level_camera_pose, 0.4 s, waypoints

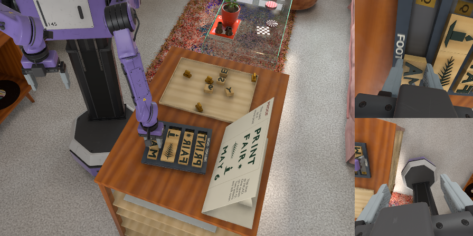R -401 744 706, 0 100 0, -100 0 -8, 94. L -84 1108 717, 9 100 -2, 98 -10 -19, 39. Base. Camera 1156, 1 79 61, 100 -1 0
R400686427500600500400500492094 L479777429509600498598490481039 B500500500

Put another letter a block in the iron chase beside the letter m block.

L480779428500600500598500481054
